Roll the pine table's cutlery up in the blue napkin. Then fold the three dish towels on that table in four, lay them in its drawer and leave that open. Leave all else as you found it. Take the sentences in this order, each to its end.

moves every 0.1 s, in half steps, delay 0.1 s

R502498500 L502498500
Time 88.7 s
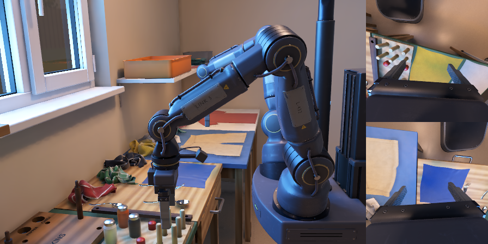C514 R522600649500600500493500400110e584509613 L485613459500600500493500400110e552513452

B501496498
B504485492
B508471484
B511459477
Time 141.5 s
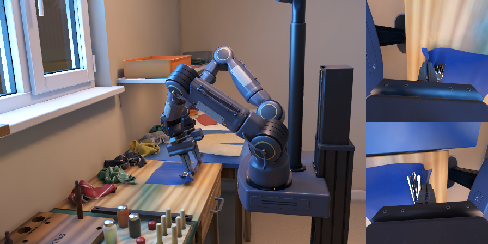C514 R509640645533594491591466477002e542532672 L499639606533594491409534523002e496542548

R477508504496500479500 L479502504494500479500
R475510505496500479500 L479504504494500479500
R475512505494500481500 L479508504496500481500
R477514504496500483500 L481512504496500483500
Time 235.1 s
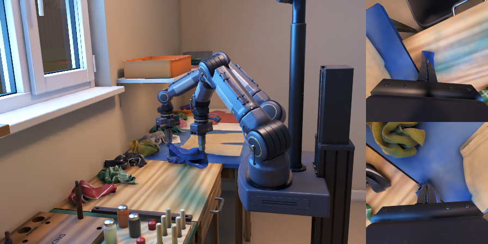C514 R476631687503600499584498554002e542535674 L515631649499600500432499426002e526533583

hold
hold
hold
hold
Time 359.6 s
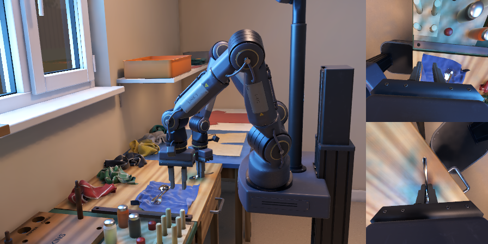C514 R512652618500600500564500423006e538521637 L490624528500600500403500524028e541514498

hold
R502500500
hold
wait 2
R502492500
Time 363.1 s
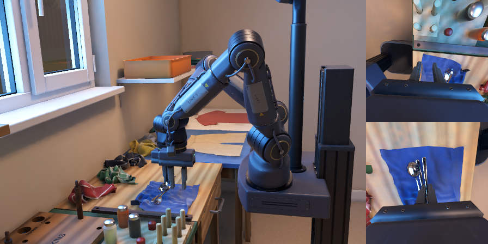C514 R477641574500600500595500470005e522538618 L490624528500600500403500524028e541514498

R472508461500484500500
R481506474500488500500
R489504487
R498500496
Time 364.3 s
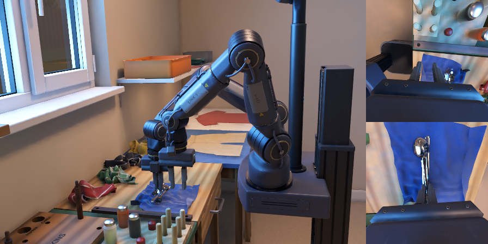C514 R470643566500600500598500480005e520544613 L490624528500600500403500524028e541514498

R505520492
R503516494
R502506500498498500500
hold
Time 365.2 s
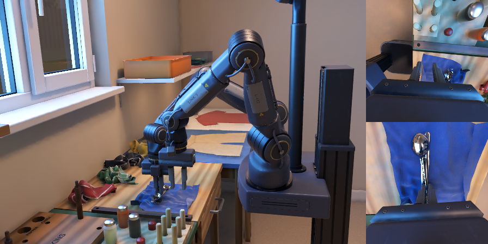C514 R471646565500600499598500483005e518547612 L490624528500600500403500524028e541514498

R502504502
R502506502
R502506500502500502500
R502504500
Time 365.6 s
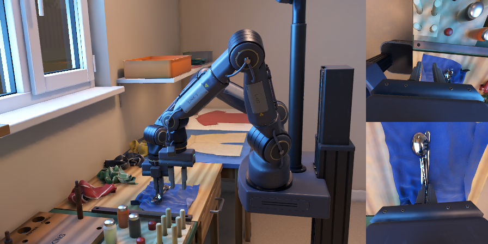C514 R471648565500600500598500483005e518547612 L490624528500600500403500524028e541514498

R502504500
R502504500
R502504500
R502504500
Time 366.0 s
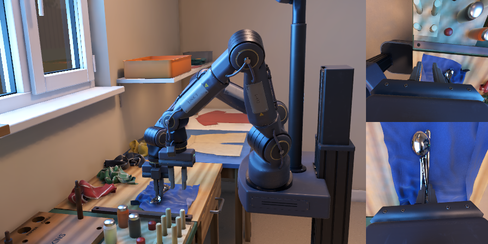C514 R471649565500600500598501483005e518548611 L490624528500600500403500524028e541514498

R502498502
hold
hold
hold
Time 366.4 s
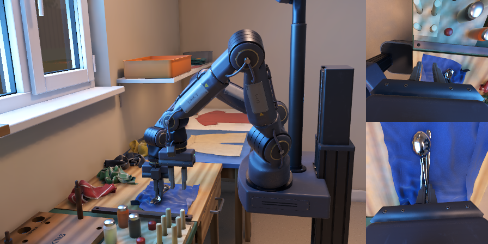C514 R471649565499600500598501483005e518548611 L490625528500600500403500524028e541514498

hold
hold
R504496500500502500510
R504496500498502498500
hold
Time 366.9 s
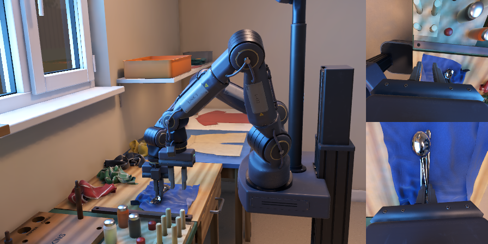C514 R471649565500600500598500482005e518548612 L490624528500600500403500524028e541514498

hold
hold
hold
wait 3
R502480502
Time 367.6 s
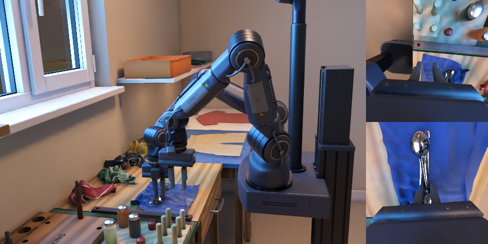C514 R471649565501600500598499482015e518548612 L490624528500600500403500524028e541514498

R499462508500498502506
R489454527500500502500
R481456548502502500508
R475466566500504500500
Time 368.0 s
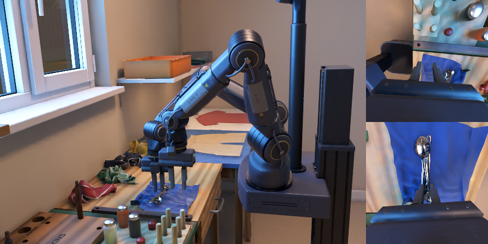C514 R469641569500600500598500482015e520543616 L490624528500600500403500524028e541514498

R474478576500504500511
R475492580500504500500
R477500578500504500500
R479510582500504500500
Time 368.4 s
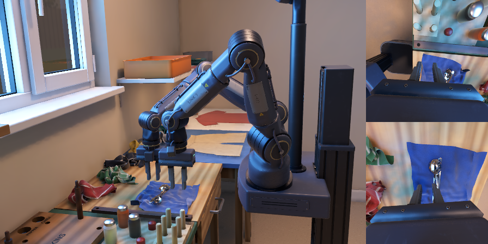C514 R463638585500600500598500479026e519542626 L490624528500600500403500524028e541514498

R483516579500504502500
R489518563500504500500
R495514544500502500503
R499508524
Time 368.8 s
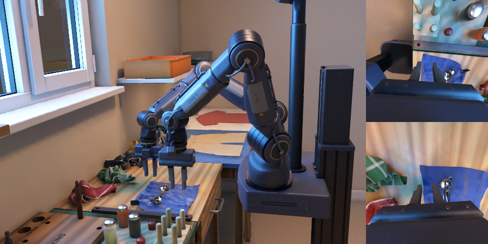C514 R460641600500600500597500476026e519543634 L490624528500600500403500524028e541514498

hold
hold
hold
hold
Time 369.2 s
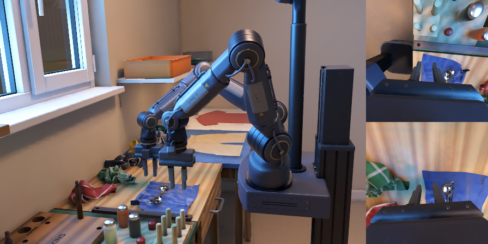C514 R460642602500600500597500476029e519543635 L490624528500600500403500524028e541514498

hold
L489498509
L472500517
L455504527
R502500500500502500500 L444506534
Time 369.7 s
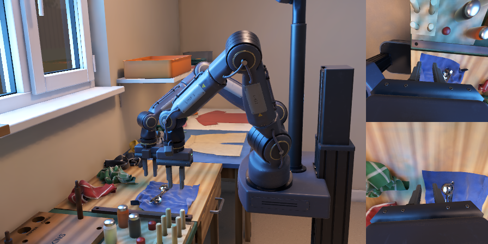C514 R460642601500600500597500476029e519543635 L486625530500600500403500524028e535516498

L442510538
R502500502 L441512540
L443516540
R502500502 L443520542
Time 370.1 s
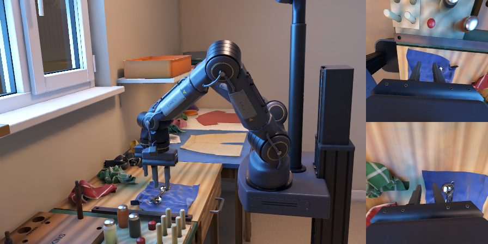C514 R460642602500600500597500475029e519543634 L473627538500600500403500524028e521523500

R504500502 L445522542
R504502502 L449522545
R504502502 L451524547
R504504502 L453526547
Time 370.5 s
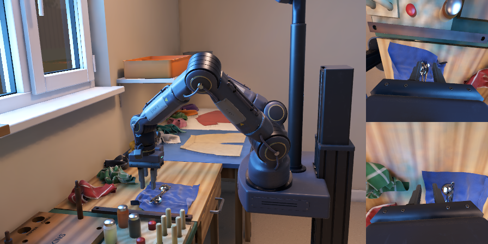C514 R460643602500600500597500475029e519543635 L460633548501600500403500524028e508531505

R504506502 L455530547
R504510504 L459534544
R504518504 L470548533
R504528504 L483558522
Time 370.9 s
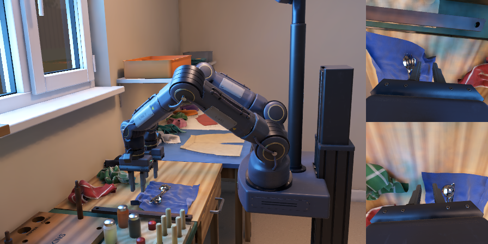C514 R460645602500600500597500475029e518544635 L451640558500600500403500524028e498540513

R502530502 L495552511
R502526500 L499538506
R502514500 L502520502
R502504502 Le494510497
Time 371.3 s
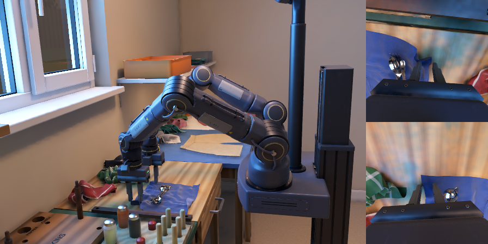C514 R460651603500600500597500475029e516547634 L449651560500600500403500524028e494545515

L502498500
hold
hold
R502500500 L502500500
R502504500 L502502500
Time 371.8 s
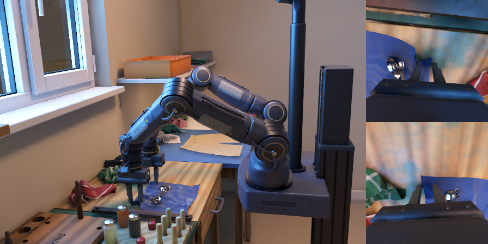C514 R460651603500600500597500475029e516547634 L449651560500600500403500524028e494546514

R502506500 L502504500
R502506500 L502506500
L502506500
R502506500500500500495 L502506500500500500495
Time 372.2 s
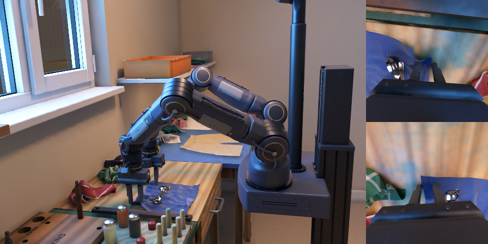C514 R460652603500600500597500475029e516548634 L449652560500600500403500524028e493546515

hold
R502504500
L502504500
hold
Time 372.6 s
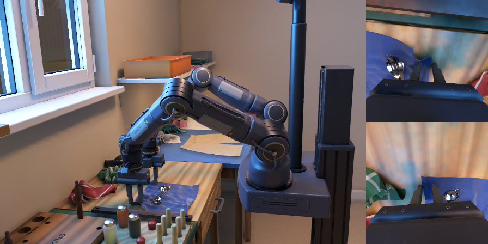C514 R460652603500600500597500475024e516548634 L449652560501600500403501524024e493547515

hold
R502504502502500500494 L500504500500500502494
hold
R502506500500500500496 L502502500500500502497
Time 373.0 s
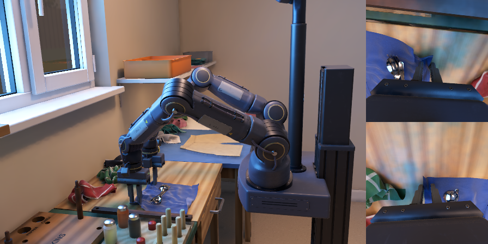C514 R460652603500600500597500475019e516548634 L449652560500600500403500524018e493547515

hold
R502504502500500502495 L502504500500500502495
hold
R502504502500500500495 L500504500500500500495
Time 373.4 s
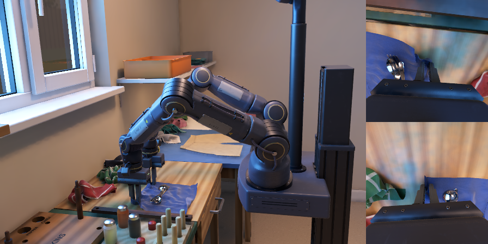C514 R460652603500600500597500475010e516548634 L449652560500600500403500524011e494546515

R502506502500500500495 L500504500500500500495
L502504500500500500495
hold
R504504500
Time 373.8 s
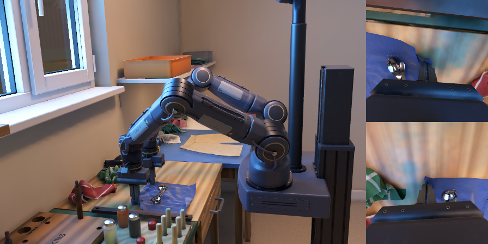C514 R460652603500600500597500475003e516548634 L449652560500600500403500524002e493547515

hold
hold
hold
hold
R502506502
hold
hold
hold
R504504500
hold
hold
R504506502
hold
hold
hold
hold
R504504500
hold
hold
R504506502
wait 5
R504504500
hold
L502506500
R502506502 L502504500
hold
hold
hold
hold
R504504500
hold
